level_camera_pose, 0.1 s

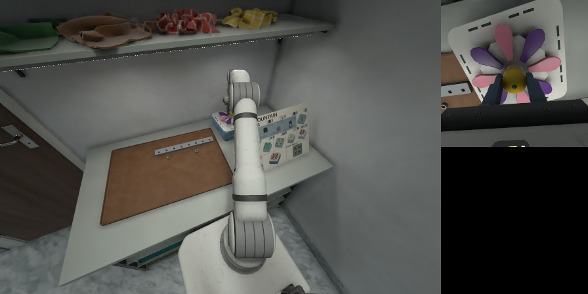R 74 566 820, 0 100 0, 96 0 28, 39. Base. Camera 706, 0 74 67, 100 0 0
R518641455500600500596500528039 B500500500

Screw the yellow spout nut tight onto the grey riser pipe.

R518642455500600500596500528051
